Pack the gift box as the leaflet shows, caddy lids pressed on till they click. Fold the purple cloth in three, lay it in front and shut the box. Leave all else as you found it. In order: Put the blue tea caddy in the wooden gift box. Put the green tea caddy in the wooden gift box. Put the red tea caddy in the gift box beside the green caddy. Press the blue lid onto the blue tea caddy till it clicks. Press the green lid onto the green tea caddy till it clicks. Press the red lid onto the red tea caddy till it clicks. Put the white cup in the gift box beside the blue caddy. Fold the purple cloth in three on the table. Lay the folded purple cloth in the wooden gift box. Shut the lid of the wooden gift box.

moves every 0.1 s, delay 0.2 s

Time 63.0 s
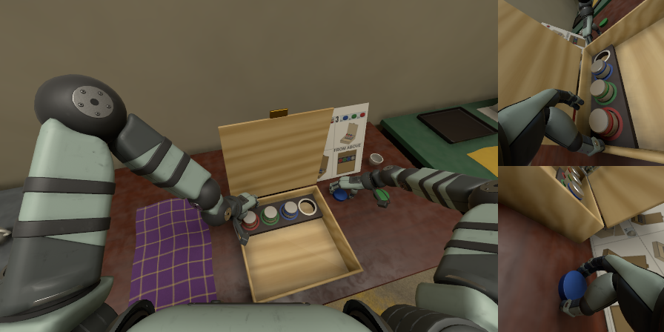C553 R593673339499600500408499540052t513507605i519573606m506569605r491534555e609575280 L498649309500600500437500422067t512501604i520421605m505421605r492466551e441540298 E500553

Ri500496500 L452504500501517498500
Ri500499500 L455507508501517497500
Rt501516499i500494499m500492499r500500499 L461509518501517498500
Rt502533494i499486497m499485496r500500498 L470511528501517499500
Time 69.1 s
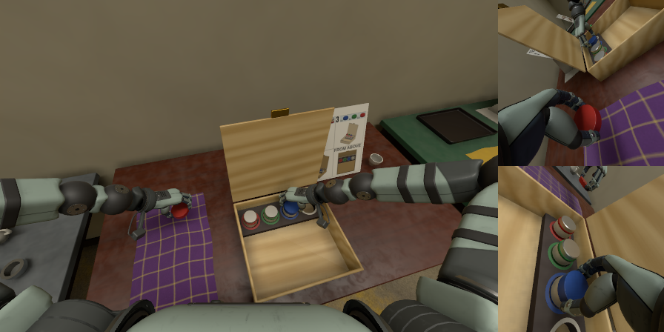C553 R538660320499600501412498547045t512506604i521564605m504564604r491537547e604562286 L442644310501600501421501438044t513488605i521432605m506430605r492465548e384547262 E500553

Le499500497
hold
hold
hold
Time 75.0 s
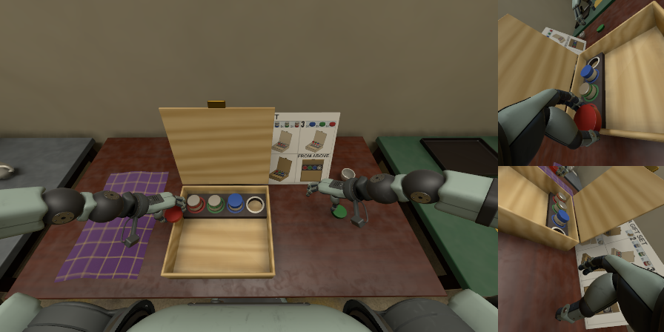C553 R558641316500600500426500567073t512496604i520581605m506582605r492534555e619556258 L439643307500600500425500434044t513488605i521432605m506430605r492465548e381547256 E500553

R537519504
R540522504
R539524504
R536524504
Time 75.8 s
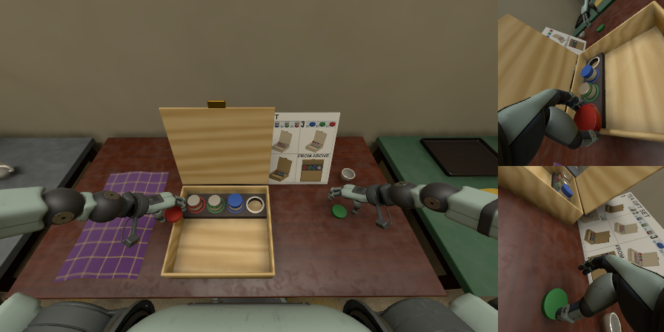C553 R584657320500600500426500567073t512496604i520581605m506582605r492534555e623566253 L439643307500600500425500434044t513488605i521432605m506430605r492465548e381547256 E500553

R501506499
hold
R499499499
hold
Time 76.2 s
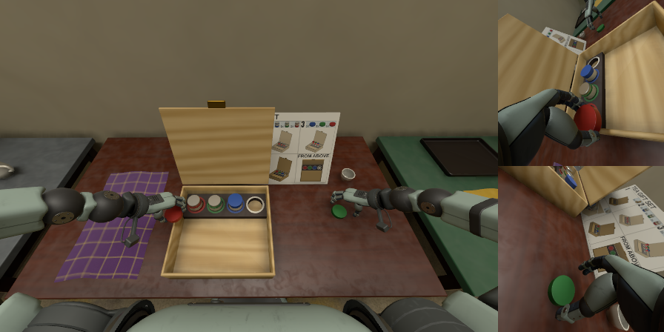C553 R587664320500600500426500567073t512496604i520581605m506582605r492534555e622567256 L439643307500600500425500434044t513488605i521432605m506430605r492465548e381547256 E500553

R500501499t500504500i500498500m500498500
R500510499t500507500i500495500m500495500
R499519499t500507500i500495500m500495500
R499520499t500507500i500495500m500495500
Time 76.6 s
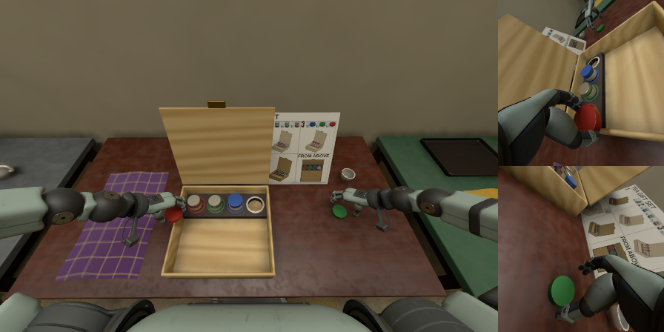C553 R587664320500600500426500567071t512497604i520581605m506581605r492534555e622567256 L439643307500600500425500434044t513488605i521432605m506430605r492465548e381547256 E500553

R500516499t500507500i500494500m500495500
R500508499t500506500i500495500m500495500
Rt500506500i500495500m500495500
Rt500505500i500495500m500495500
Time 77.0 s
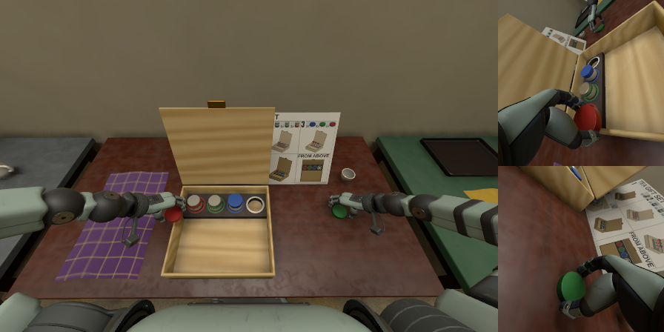C553 R587671320500600500426500567057t512505604i520575605m505575605r492534555e621570262 L439643307500600500425500434044t513488605i521432605m506430605r492465548e381547256 E500553

Rt500501500i500499500m500499500
Rt501517498i499493500m500493499r500500499
R500500499t503533492i499485498m500486497r500500497
Rt504542485i498479496m499480494
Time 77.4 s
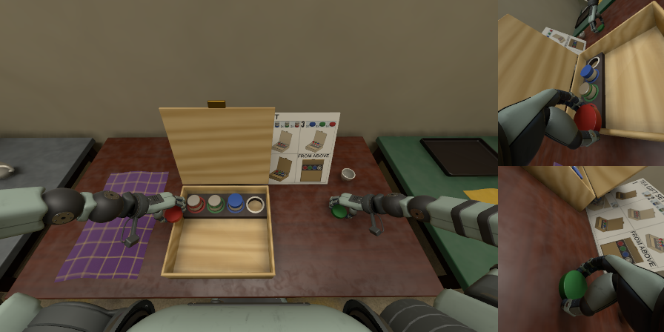C553 R587672320500600500426500567049t512509604i520570605m505571605r492534555e620570262 L439643307500600500425500434044t513488605i521432605m506430605r492465548e381547256 E500553

Rt504540486i498478496m499479494r500500498
Rt504541485i498476496m499477494r500500498
Rr500500498
Rr500500498
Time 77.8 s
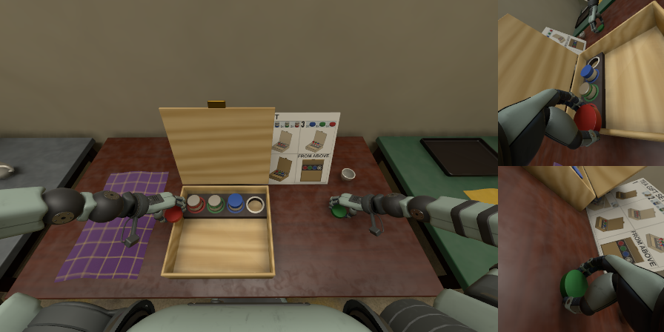C553 R587673320500600500426500567045t513513604i520570605m505571605r492534553e620570262 L439643307500600500425500434044t513488605i521432605m506430605r492465548e381547256 E500553

hold
Rt504542484i497478495r500501498
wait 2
Rm501479494r500501498
hold
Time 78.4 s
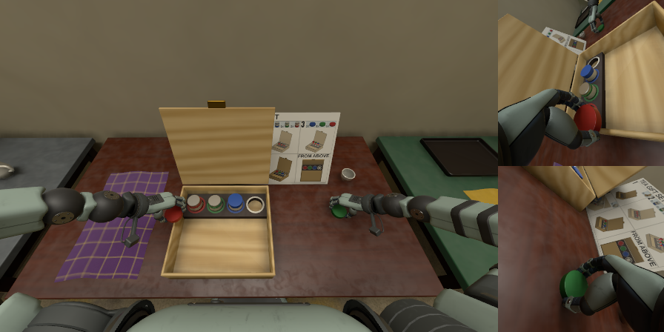C553 R587673320500600500426500567045t512512605i520569605m504570605r492535549e620570262 L439643307500600500425500434044t513488605i521432605m506430605r492465548e381547256 E500553

hold
hold
R492486499
R482473499e503490490
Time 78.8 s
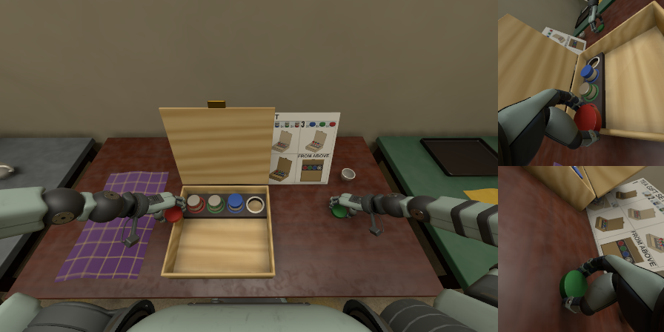C553 R587673320500600500426500567045t512512605i520569605m505570605r491536547e620570262 L439643307500600500425500434044t513488605i521432605m506430605r492465548e381547256 E500553

R469470500e500489496
R459474499e496488506
R454478500e491487516
R453481500e488487521
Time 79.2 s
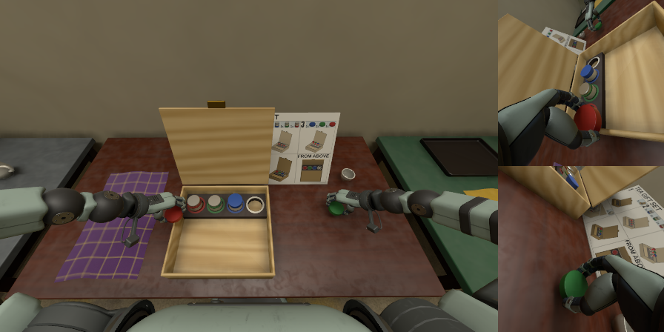C553 R580664320500600500426500567045t512512605i520569605m505570605r492536547e621567260 L439643307500600500425500434044t513488605i521432605m506430605r492465548e381547256 E500553

R452482500e485487524
R452483500
R452484499500499501500
R451485500
